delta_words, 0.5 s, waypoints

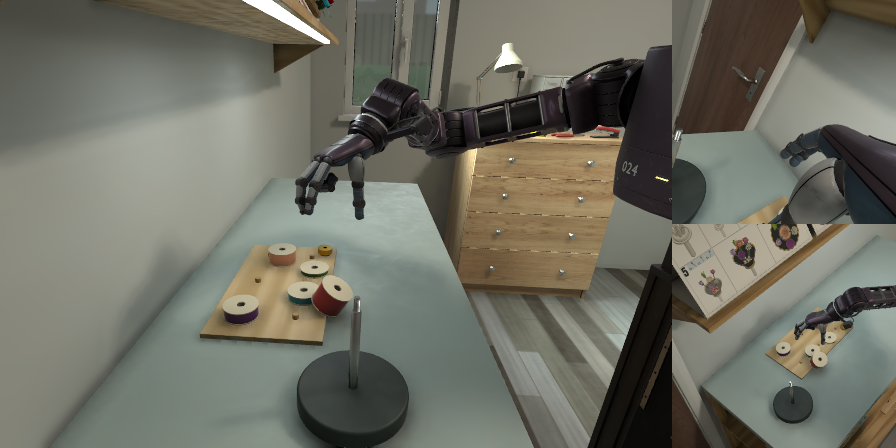R 2 193 540, -9 94 -33, -85 -24 -46, 76, tips 13 -5 105, 20 83 105, 6 83 105, -8 34 55, -18 33 50. Base. Camera 397, 1 37 93, 100 -2 0

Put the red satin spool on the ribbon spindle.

R right 3 down 52 away 45 tipaway 6 ccw 7 tipleft 9 open 1t500500500i500501500m500500500l500500500 B500500500
